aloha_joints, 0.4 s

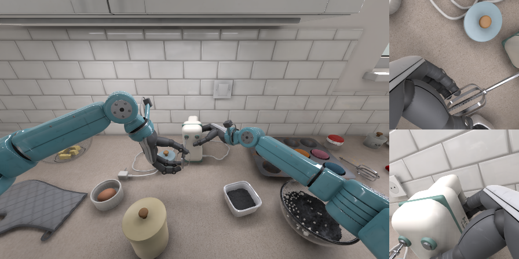R joints 72 23 -62 69 83 -30 49, 671 -8 115, 0 89 -47, 100 0 0, 69, tips 17 7 126, 20 92 127, 4 91 125. L joints 90 35 -71 99 96 -81 163, 509 43 154, 13 -89 -45, 11 -43 89, 40, tips 15 -22 125, 21 -74 125, 3 -81 125. Torso joints 300. Base. Head 0 31. Camera 161 0 468, 85 0 -52, 0 -100 0
[1.569, 0.612, -1.237, 1.724, 1.677, -1.411, 2.840, 0.41, 0.015, -0.022, 0.125, 0.021, -0.074, 0.125, 0.003, -0.081, 0.125, 1.249, 0.410, -1.077, 1.204, 1.453, -0.525, 0.854, 0.72, 0.017, 0.007, 0.126, 0.020, 0.092, 0.127, 0.004, 0.091, 0.125, 0.300, 0.000, 0.000, 0.000, 0.002, 0.548]

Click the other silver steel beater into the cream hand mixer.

[1.581, 0.687, -1.203, 1.754, 1.723, -1.450, 2.808, 0.48, 0.015, -0.016, 0.124, 0.021, -0.077, 0.125, 0.004, -0.078, 0.125, 1.252, 0.409, -1.080, 1.206, 1.452, -0.532, 0.856, 0.56, 0.020, 0.049, 0.119, 0.020, 0.071, 0.128, 0.004, 0.083, 0.125, 0.300, 0.000, 0.000, 0.000, 0.002, 0.548]
